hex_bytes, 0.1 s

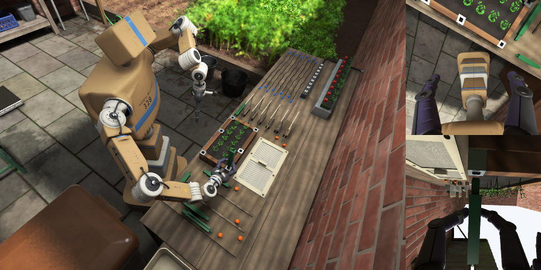R 181 922 543, 54 26 80, -83 0 56, 14, tips 0 -14 144, 0 16 145. L 9 784 778, 0 100 0, -8 0 -100, 126, tips 0 75 146, 0 -74 147. Base. Camera 1073, 3 79 61, 100 -4 0

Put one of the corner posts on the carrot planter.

81B7FE80C800800800FFF800800800800800800800800800800800800000800800800800800800800800800
